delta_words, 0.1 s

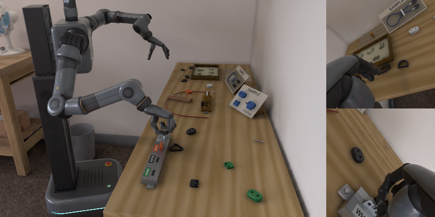R 1 552 996, 13 97 -21, 99 -14 -2, 0, tips 16 37 107, 25 54 109, 6 44 69, -13 41 62. L -38 443 1807, 0 100 0, -98 0 -18, 96, tips 17 13 122, 29 -106 123, 6 -107 125, -18 -107 121. Base. Camera 592, -1 40 91, 100 2 0

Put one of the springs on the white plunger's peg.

R right 0 tipaway 0t500498500i500502500m500500500r500500500 L right 0
